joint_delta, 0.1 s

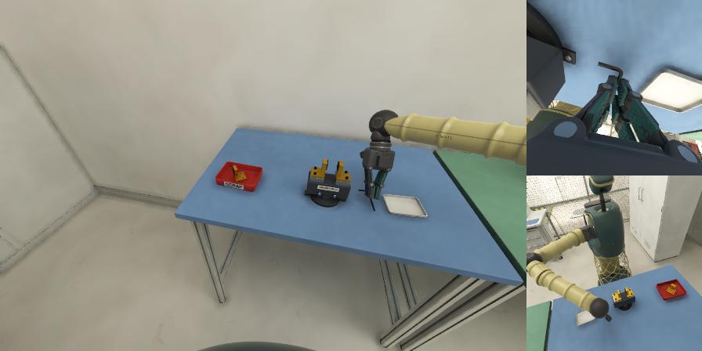R joints 110 48 62 93 122 99 -139, 698 -309 50, -48 2 -88, -3 -100 -1, 5. Torso joints 540. Base. Camera 136 8 550, 77 8 -63, 10 -99 0

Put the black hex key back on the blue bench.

R493497496499497495501495 B500500500
